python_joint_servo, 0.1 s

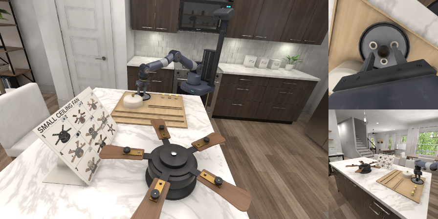R joints 2 72 26 -10 82 89, 725 -57 48, -1 -17 -99, -100 -1 1, 54. Torso joints 560. Base. Camera 1516 1024 614, -62 -62 -47, -73 68 7
arm.servo_j([0.030, 1.254, 0.460, -0.171, 1.428, 1.550])
arm.gripper.move(0.054)
torso.move(0.560)
base.move(0.000, 0.000, 0.000)

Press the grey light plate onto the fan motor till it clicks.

arm.servo_j([0.029, 1.261, 0.467, -0.172, 1.413, 1.554])
